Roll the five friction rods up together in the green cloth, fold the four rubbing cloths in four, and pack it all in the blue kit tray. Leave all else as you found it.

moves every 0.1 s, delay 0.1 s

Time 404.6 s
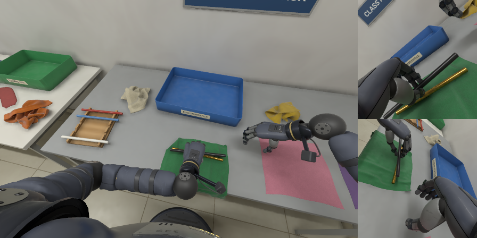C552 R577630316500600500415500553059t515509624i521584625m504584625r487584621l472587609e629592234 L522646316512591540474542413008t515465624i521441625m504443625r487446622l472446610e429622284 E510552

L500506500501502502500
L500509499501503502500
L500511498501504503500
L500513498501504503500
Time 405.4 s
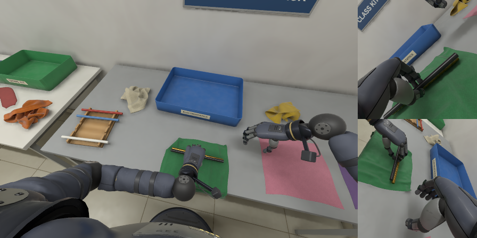C552 R577631316500600500415500553059t515509624i521584625m504584625r487584621l472587609e629592234 L522654315509590542464542417008t515465624i521441625m504443625r487446622l472446610e428622284 E510552

hold
Lm500503499r501504498
hold
Lt500488496i500508498r501503499
Lt500496499i500503499m500501499r500501500
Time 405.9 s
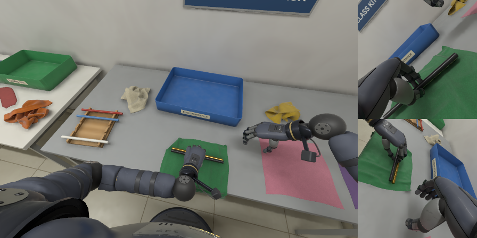C552 R577631316500600500415500553059t515509624i521584625m504584625r487584621l472587609e629592234 L522655315509591541463542417008t515465624i521441625m504443625r487447621l472446610e428622284 E510552

Lt500501500i500499500m500499500r500499500l500499500
Lt500502500i500498500m500498500r500498500l500497500
Lt500503500i500497500m500496500r500496500l500496500
Li500497500
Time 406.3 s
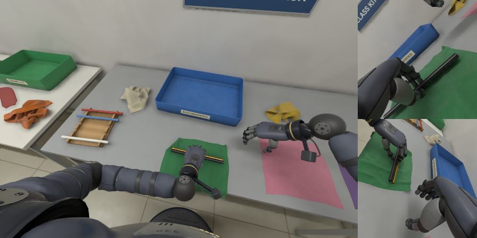C552 R577631316500600500415500553059t515509624i521584625m504584625r487584621l472587609e629592234 L522655315509591541463542417012t515468625i521439626m504442625r487445622l472444610e428622284 E510552

Li500498500m500496500r500493500l500494500
Lr500494500l500493500
hold
hold
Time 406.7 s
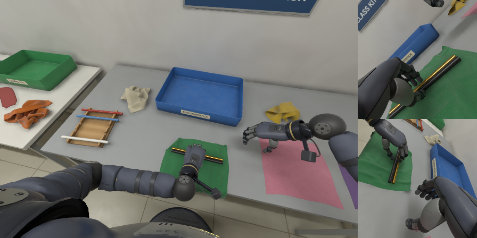C552 R577631316500600500415500553059t515509624i521584625m504584625r487584621l472587609e629592234 L522654315509591541463542417017t515470625i521437626m504437625r487438622l472436610e428622284 E510552

hold
Lt500499500
hold
hold
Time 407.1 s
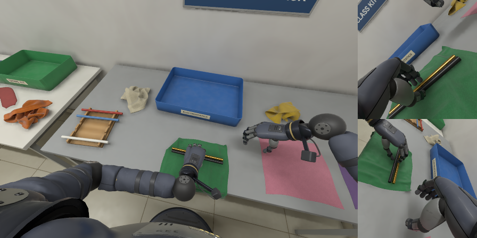C552 R577631316500600500415500553059t515509624i521584625m504584625r487584621l472587609e629592234 L522655315509591541463542417017t515469625i521437626m504437625r487437622l472435610e428622284 E510552

L500487500t500501500i500499500m500499500r500498500l500498500e500496506
L498474501t500502500i500498500m500498500e500494509
L488466503496497500500t500502500r500498500e494493509
L475465506491495499500t500502500i500498500m500498500r500498500l500498500e486491509
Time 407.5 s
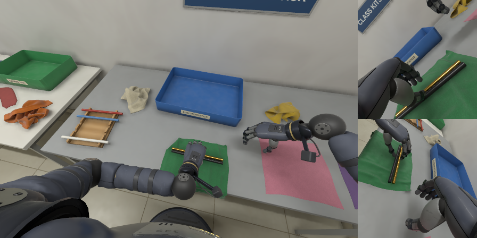C552 R577631316500600500415500553059t515509624i521584625m504584625r487584621l472587609e629592234 L520645316509592539465540415020t515471625i521436626m504435625r487435622l472433610e427620286 E510552

L464471509490494499500e475487507
L457479511490494499500e466484503
L453488512492496500500e458480499
L452495511493498501500e453477495
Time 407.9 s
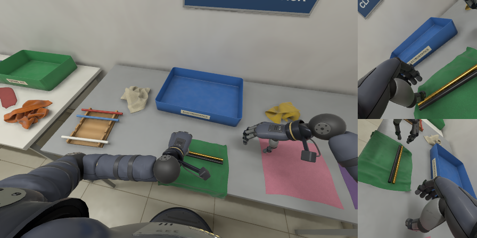C552 R577631316500600500415500553059t515509624i521584625m504584625r487584621l472587609e629592234 L503636319507596526472527408022t515472625i521434626m504434625r487434622l472432610e412613288 E510552

L452499510495498501500e451472491
L451500509496499501500e450467488
L451500509497499501500e451463485
L451500508497500501500
